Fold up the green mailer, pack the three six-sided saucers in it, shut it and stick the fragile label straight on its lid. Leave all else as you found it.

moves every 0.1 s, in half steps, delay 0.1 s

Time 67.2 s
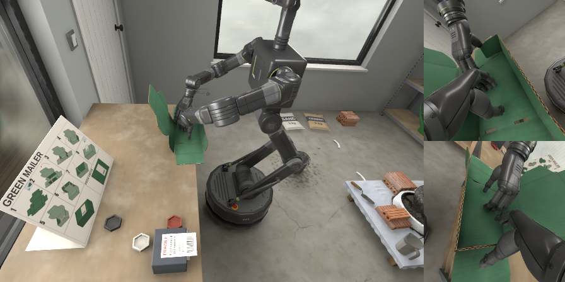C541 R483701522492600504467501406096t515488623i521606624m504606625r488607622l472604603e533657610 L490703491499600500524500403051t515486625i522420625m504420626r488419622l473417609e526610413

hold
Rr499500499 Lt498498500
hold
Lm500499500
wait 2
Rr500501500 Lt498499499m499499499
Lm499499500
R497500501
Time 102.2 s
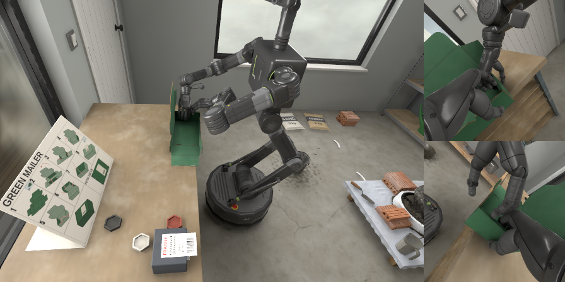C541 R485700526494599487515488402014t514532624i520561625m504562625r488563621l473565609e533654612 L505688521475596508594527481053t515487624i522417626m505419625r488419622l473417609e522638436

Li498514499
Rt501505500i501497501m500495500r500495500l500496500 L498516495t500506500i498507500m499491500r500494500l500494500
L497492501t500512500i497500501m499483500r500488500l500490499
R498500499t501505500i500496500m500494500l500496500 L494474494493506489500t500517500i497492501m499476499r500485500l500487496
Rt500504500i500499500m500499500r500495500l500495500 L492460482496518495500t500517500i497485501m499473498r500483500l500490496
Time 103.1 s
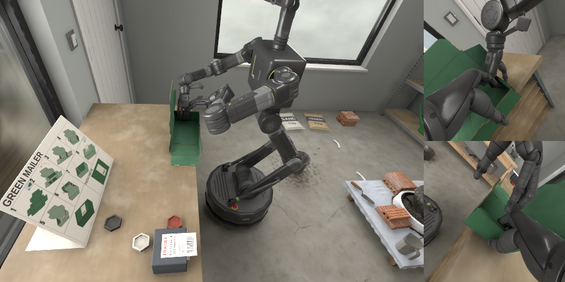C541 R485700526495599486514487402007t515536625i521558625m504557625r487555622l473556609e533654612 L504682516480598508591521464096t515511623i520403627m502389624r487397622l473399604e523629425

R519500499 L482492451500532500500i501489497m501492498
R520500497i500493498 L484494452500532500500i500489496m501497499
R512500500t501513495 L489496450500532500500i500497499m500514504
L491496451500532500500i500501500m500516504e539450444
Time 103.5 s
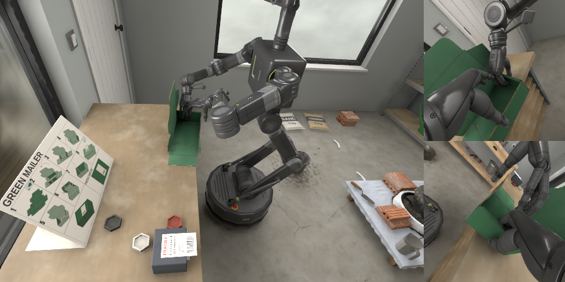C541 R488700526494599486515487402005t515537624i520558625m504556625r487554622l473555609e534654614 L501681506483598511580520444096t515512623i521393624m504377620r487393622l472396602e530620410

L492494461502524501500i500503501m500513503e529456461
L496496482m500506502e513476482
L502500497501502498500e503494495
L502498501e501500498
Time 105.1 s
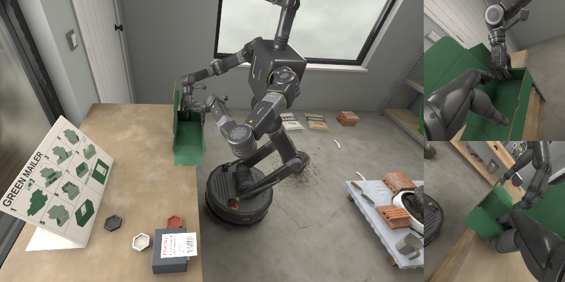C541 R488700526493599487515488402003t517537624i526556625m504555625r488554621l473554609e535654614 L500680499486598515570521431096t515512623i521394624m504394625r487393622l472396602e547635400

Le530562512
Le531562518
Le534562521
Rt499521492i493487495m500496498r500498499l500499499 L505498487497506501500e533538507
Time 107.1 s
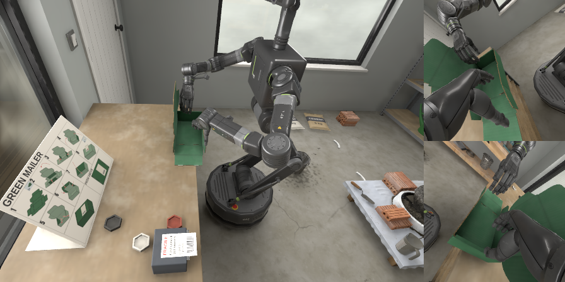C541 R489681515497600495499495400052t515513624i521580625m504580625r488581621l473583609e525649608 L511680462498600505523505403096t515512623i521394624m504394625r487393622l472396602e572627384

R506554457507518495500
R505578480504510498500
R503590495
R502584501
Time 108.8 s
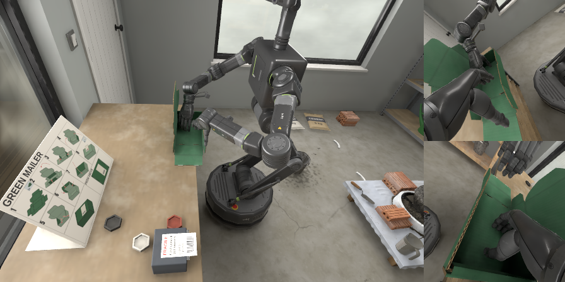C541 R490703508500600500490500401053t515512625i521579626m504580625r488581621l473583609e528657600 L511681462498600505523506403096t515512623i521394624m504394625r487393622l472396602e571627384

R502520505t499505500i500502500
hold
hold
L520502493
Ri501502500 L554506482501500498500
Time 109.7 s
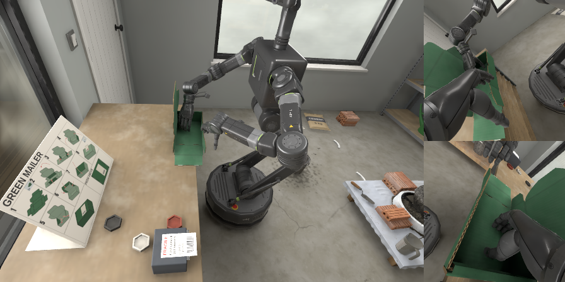C541 R490703508499600500490500401052t515513625i521580625m504580625r488581621l473583609e528657600 L527683456498600506523507403096t515512623i521394624m504394625r487393622l472396602e588617378

Rt498506499 L546552475511490501500
L523570479515486502500
L509582480516482504500
L505584480516480504500
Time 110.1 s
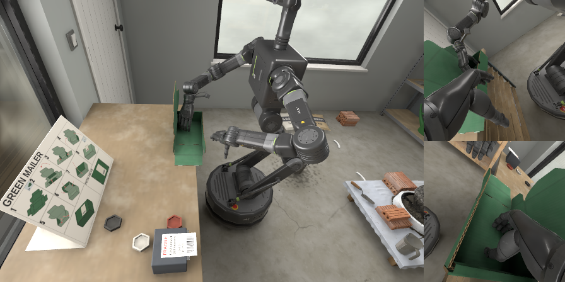C541 R490703509499600499490499401052t515513624i521581625m504580625r488581621l473583609e528657601 L536695451495599515531516406096t515512623i521394624m504394625r487393622l472396602e595614378

L482558483506486501500
Rt498506500 L448518491492494498500
L423488502484500496500
L416484510483502493500e444534510
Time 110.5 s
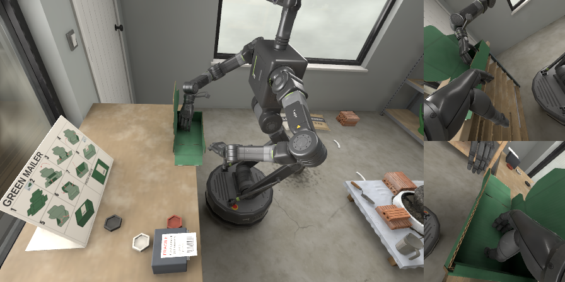C541 R490703509499600499489499401053t515513624i521581625m504580625r488581621l473583609e528657601 L530704448493599516539517409096t515512623i521394624m504394625r487393622l472396602e590620379

L418488518485506494500e432536514
Ri500501500 L422490527487510495500
L425494536490512497500
Rt498507500 L429496545494514499500
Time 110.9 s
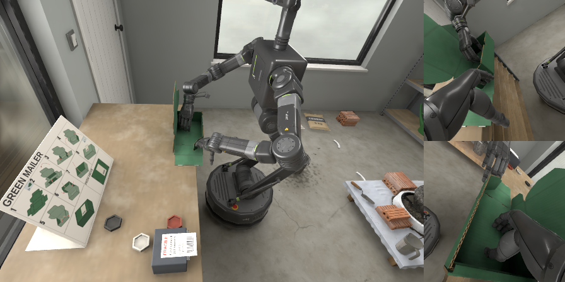C541 R490703509499600499489499401053t515513624i521581625m504580625r488581621l473583609e528657601 L514702452498600506534506406096t515512623i521394624m504394626r487393622l472396602e575628383

Rt498507501 L442498557497516498500
L461498570498518496500
L491500573497518494500
L521502565493516492500i500497499
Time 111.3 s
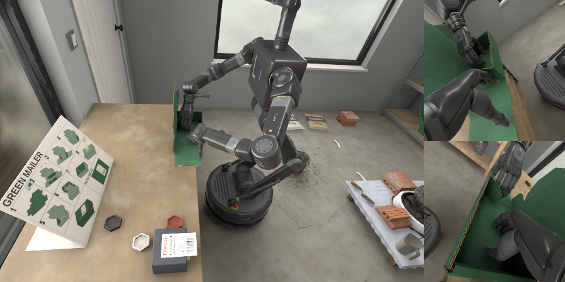C541 R490703509500600500490500401052t515513625i521581625m504580625r488581621l473583609e527657600 L504701465501600503523503403096t515512623i521396625m504394626r487393622l472396602e561636391

Rt498507500i501500501 L527502543495510493500
L514500520
Rt498507499
L502500501500502500500i502498499
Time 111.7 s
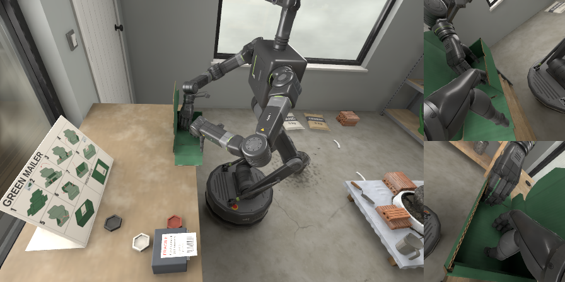C541 R490703509500600500489500401052t515513625i521581626m504580625r488581621l473583609e527657600 L508702472505600500517499401096t515512623i520395624m504394626r487393622l472396602e559637393

hold
hold
Ri500500499 Li502500500
Li502502501
Li502503501
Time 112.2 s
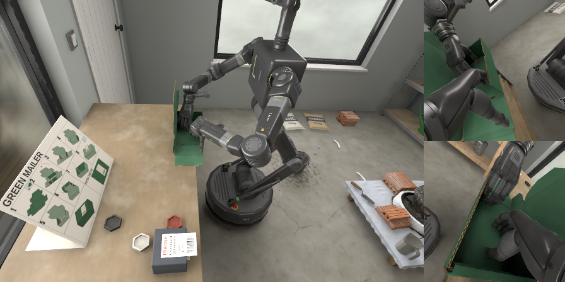C541 R490703509500600500489500401052t515513624i522581625m504580625r488581621l473583609e528657601 L508702471505600500517499401096t515512623i520395624m504394626r487393622l472396602e558637393

Ri499499500 Li502505502
L500500500i502505502
Li502506502
Ri499498500
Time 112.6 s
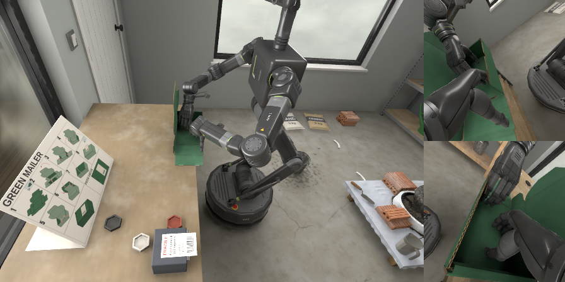C541 R490703509500600500490500401052t515513624i521581625m504580625r488581621l473583609e527657600 L508702472505600500517500401096t515512623i521398625m504394626r487393622l472396602e558637393

L489500471502494504500
L476500433504486509500i501503501
Rt498507499 L492498408506478510500i500502500
L526496405505476507500i499497499
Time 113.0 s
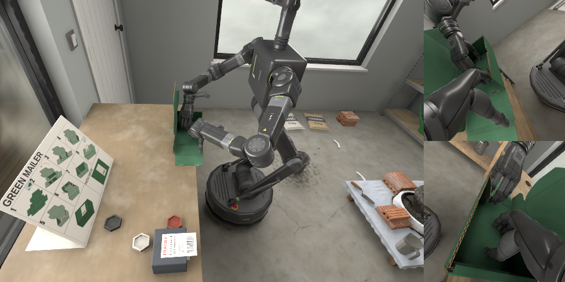C541 R490703509500600500490500401052t515513624i521581625m504580625r488581621l473583609e527657600 L505702463501600502523502403096t515512623i522402626m504394626r487393622l472396602e566634388

L519496410504478505500i499493498
Ri500498501m500500501 L483496417503480502500i499492498e536472481
L442498424504484500500e499490497
Rt499508500i501498501 L418500433504490500500e474508509
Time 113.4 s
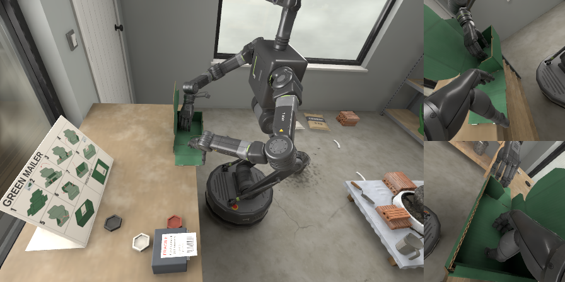C541 R491703508499600499490499401052t514513624i520580625m504580625r488581621l473583609e528657601 L506701445497600506538506408096t515512623i521396625m504394626r487393622l472396602e575628383

Rt499508500m500501500 L404500450503496499500i500499500e449522522
L397496467500500496500
L391494482498506492500
L389496493497510489500
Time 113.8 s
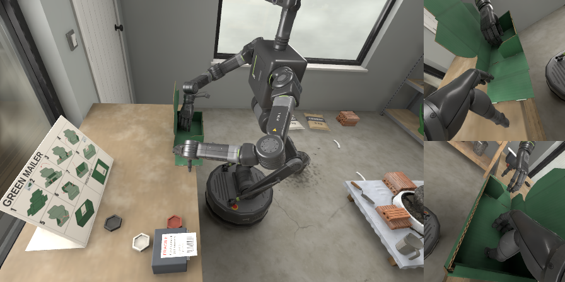C541 R490703508499600499490499401052t515513624i521580626m504580625r488581621l473583609e528657601 L486700435499600508541508409096t515512623i521394624m504394626r487393622l472396602e561633390

L409500522496518486500
Rt499509500 L443506555495526484500
Ri500499500 L493506558495524488500
L544502532496512495500e517494482
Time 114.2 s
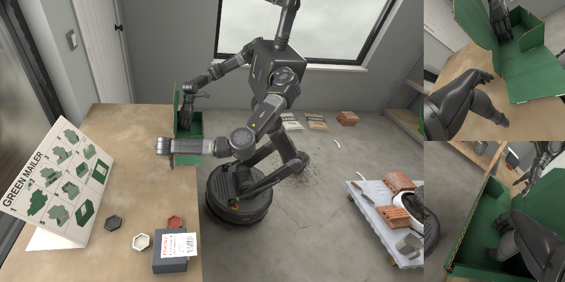C541 R490703508500600499490499401052t515513624i521580626m504581625r488581621l473583609e528657601 L470701441510599506527503404096t515512623i521394624m504394626r487393622l472396602e542636404

Ri500499499 L574502515496500502500e560490447
L579500522500492504500
L570500539500486509500
L561500555499480511500
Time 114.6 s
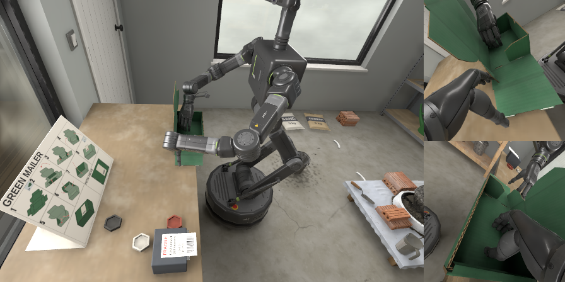C541 R490703509500600500490500401051t515514625i521580625m504580625r488581621l473583609e528657600 L485701446509600504528501404096t515512623i520394624m504394626r487393622l472396602e555635394

L550498565498478512500i502500500
L543498575498476512500i502499500
Rt498508499 L529498578497480510500
Ri499499500 L519498584496484507500i500498499
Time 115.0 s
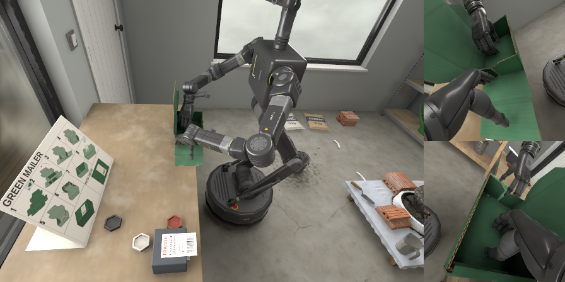C541 R490703509499600500490500401051t515514625i521580625m504580625r488581621l473583609e527657600 L495701460499600502543502410096t515512623i522395625m504395626r487393622l472396602e561634390

L499498582493486508500
Rm501500501 L477496577490488510500i499500500
Ri500500501 L475498552492492507500l500498499e462518531
Rt498507500 L485498522
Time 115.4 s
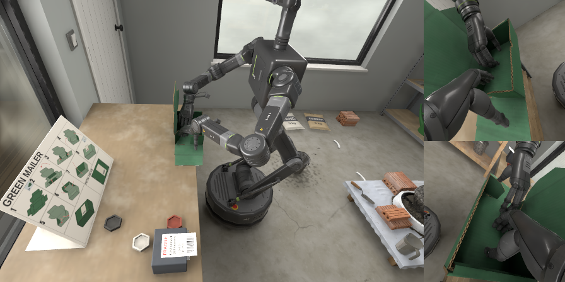C541 R490703509499600500490500401051t515514624i521580625m504581625r488581621l473583609e528657600 L494701476493600496552500414096t515512623i521394624m504394626r487393622l472397603e554639396

hold
Ll498497498
L496500500l498496498
Ll497496498
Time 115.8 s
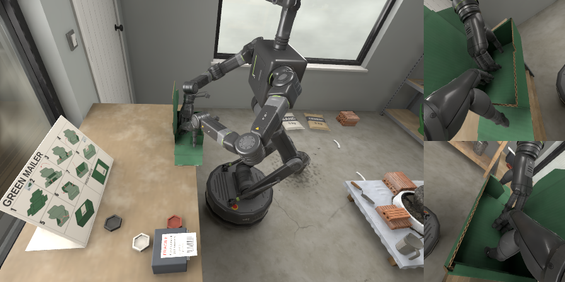C541 R490703509499600499489499401051t515514624i521579626m504580626r488581621l473583609e528657601 L493701477492600495552500415096t515512623i521394624m504394626r487393622l473397603e554639397

hold
Ri500501500
Ll497496497
Rt498506500 Ll497495497
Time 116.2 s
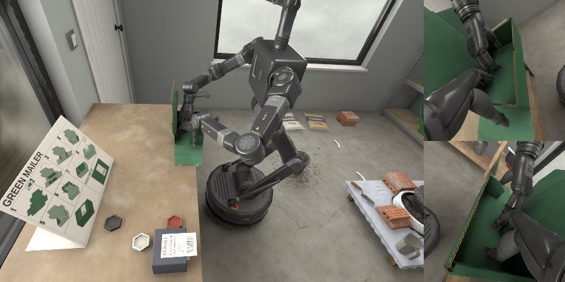C541 R490703509499600499489499401051t515514624i521579626m504580626r488581621l473583609e528657601 L493701477492600495552500415096t515512623i521394624m504394626r487393622l473397603e554639397

Ll497496498
hold
Lr500501500
Rm500500499 L504500477504504498500t500494501i500506501m500506499r500506500l499504502
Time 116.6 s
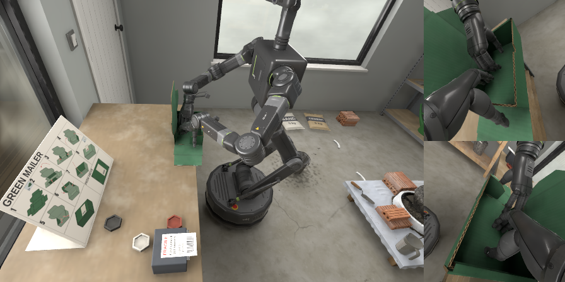C541 R490703509499600500489499401051t515514625i521580626m504580626r488581621l473583609e528657601 L493701477492600495552500415096t515512623i521394624m504394626r487393622l472395602e554639397

Ri501502499 L517500438508508493500t500489501i500511501m500512499r500512500l500509505
L514502409510512490500t500488501i500512501m500512500
Rt497505499 L500500402509512492500t500487500i500512500m500513500r500510499
Rt498504499i500499500 L491496403509504496500t500498500i500501500m500501500r500507500l500506503
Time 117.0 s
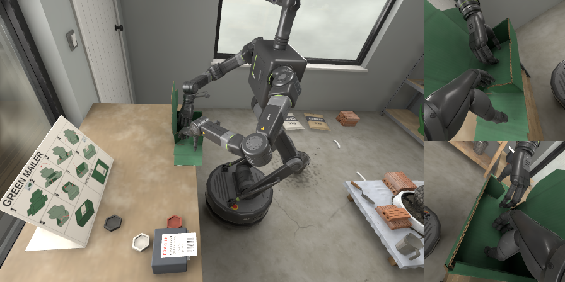C541 R490703509500600500490500401051t515514624i521581625m504580625r488581621l473583609e527657600 L496701464497600501546503412080t515501624i521406626m504406625r488405622l472403606e561633389

Rt498504500i500499501m500500501 L492492401509494500500t500487500i500506500m500504500r500507500l500508503
L500490422510498503500t500496500i500502500m500503500r500502500l500501501
L507488456515512506500t500496500i500504500m500505500r500503500l500503501
Rt499505500 L508490482521522507500t500497500m500501500r500502500l500503501
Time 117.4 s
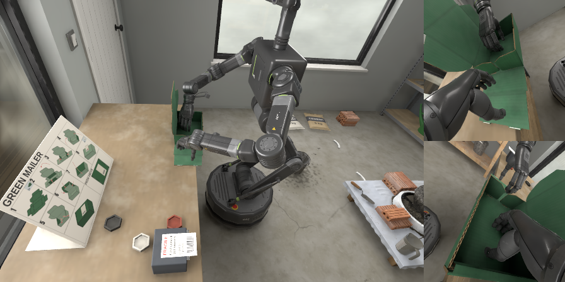C541 R490703508499600500490500401051t514513624i521580625m504579625r488581621l473583609e528657600 L495699446495600509546510412064t515491624i521412626m504411625r488412622l472408608e570630385

Rm499501500 L510490487523524508500t500483499i500508500m500504500
L519494488525522509500t500501500i500502500m500502500
Ri499500500m499502500 L527498488528514511500t500505500l499497499
L536504488532506513500
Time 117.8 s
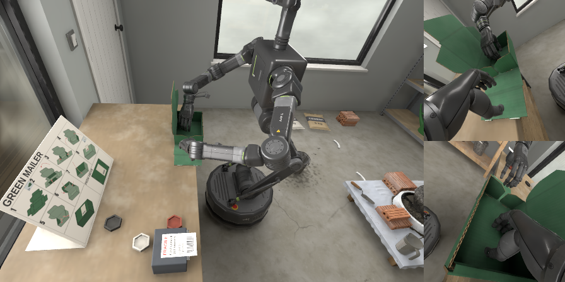C541 R490703508500600500490500401051t514513624i521580625m504580625r488581621l473583609e528657600 L498697444491596527530529409054t515485624i521417626m504414625r488413622l473413610e576632384

L542510487533500511500
L545514489533496511500
Rt500505500 L547514490531492511500
Rm501500501 L549516491531488511500e556516502
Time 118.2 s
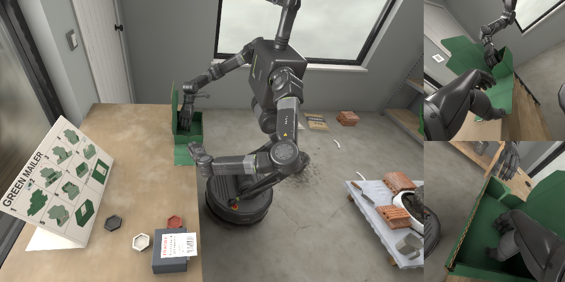C541 R490703508499600500490500401052t514513624i521580625m503581625r488581621l473583609e528657600 L507698442482585549527552419061t515491624i521415626m504414625r488414622l472412610e586635383

L552522493528484511500e564526509
L551528495523478508500t502505500e575538517
L545524498518474508500e585544525
Rt500505500 L543524497514472508500e589546534
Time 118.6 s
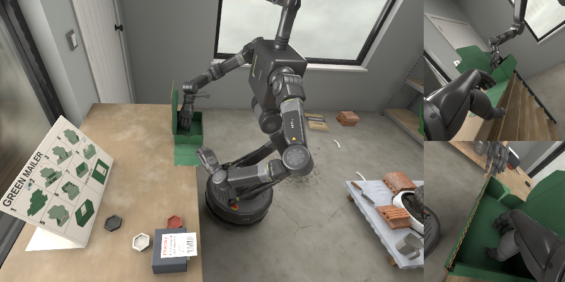C541 R490703508499600500490499401052t515513624i521580625m504581625r488581621l473583609e528657601 L518702440469573560533568434062t515492624i521415626m504414625r488414622l472412609e601641386

L543526497510470506500t500499500e591544542
Ri501500500 L543526497510468506500t500499500e593540550
L542526499510466506500e591538558
L534520496507472504500e573530553
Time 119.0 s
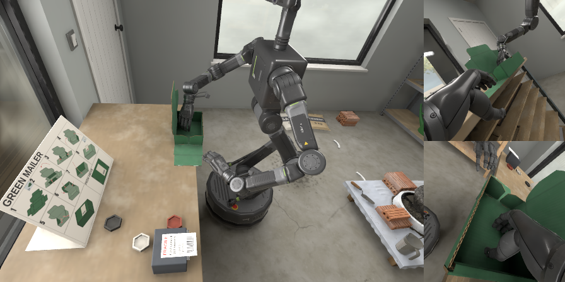C541 R490703508499600499490499401052t515513624i521580625m504581626r488581621l473583609e528657601 L526707439452566557542575449062t515492624i521415626m504414625r488414622l472411609e621650397

L517510498503486502500
hold
hold
Rm501500500
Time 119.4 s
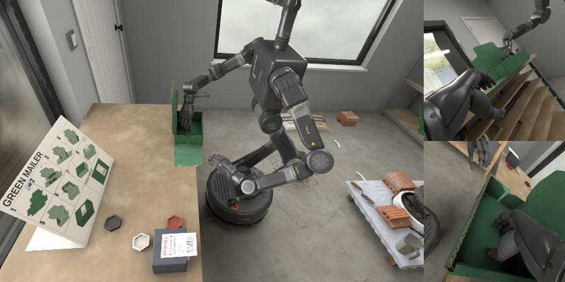C541 R490703508499600499490499401052t515513624i521580625m504581626r488581621l473583609e528657600 L530709438445564554545577455062t515492624i521415626m504414625r488414622l472411609e626652400

Rt501505500
Ri499500500 L496504502
Rm500499500 L488538500502500501500e489542533
Ri499500500 L476576498504500505500e468584565
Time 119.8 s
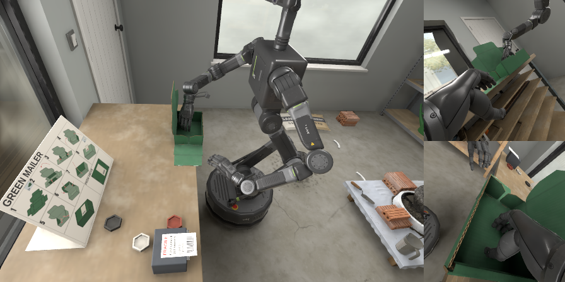C541 R490703508499600500490500401052t515513624i521580625m505581625r488581621l473583609e528657600 L529712438445563554545577455062t515492624i521415626m504414625r488414622l472411609e625655403

L451576502506500506500e446596575
Rt501504500m499499500 L429550508e433580566
L443494507500504500500e466538536
L476446502498506496500e506498501
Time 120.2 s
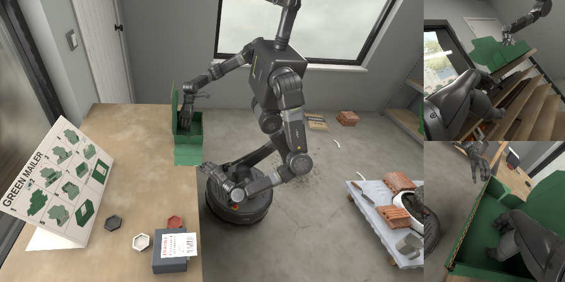C541 R490703508499600500490500401052t515513624i521580625m504580625r488581621l473583609e528657600 L519723439443560557542580458062t515492624i521415626m504414625r488414622l472411609e615670414

L489420499496510495500e519472467
L482416499493516496500e499462449
L469420501491522495500e474460440
L461422503492526493500e454460439
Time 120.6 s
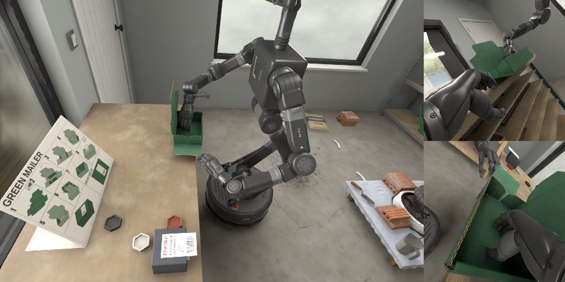C541 R490703508499600500490499401051t515514624i520581625m503580625r488581621l473583609e528657600 L515705439452564560539577449062t515492624i521415626m504416625r488414622l472411609e614664407

Ri501500500m501500500 L457424515491530492500e440462443
L458430529489532491500e431466452
L458434538488532493500m500498501e425470462
L459436541487532495500
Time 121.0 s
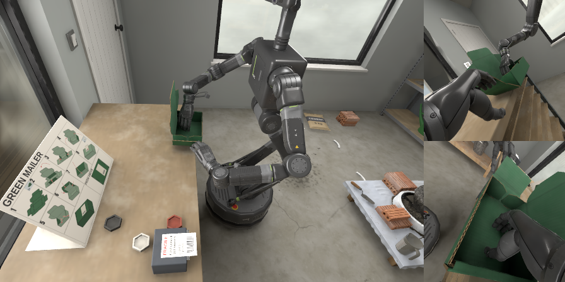C541 R490703508499600500490500401051t515514624i521581625m504580625r488581621l473583609e528657600 L507691444470571563530570436062t515492624i521415626m504415625r488414622l472411609e600657396

Rt501503501 L459442548485532494500
Ri501499501 L460452555481532494500
L459462564480530495500
L460472571480526495500m499499500
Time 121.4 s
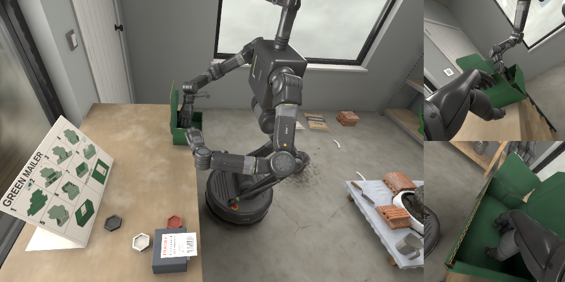C541 R490703508499600500490500401051t515514625i521580626m504580625r488581621l473583609e527657600 L500681455487580558516560422062t515492624i521415626m504414626r488414622l472411609e581654395

Ri501500500 L461488577477522496500
L464506576475516495500m500500499
L472530569474510497500
L478546559473504499500i500497500m501501500
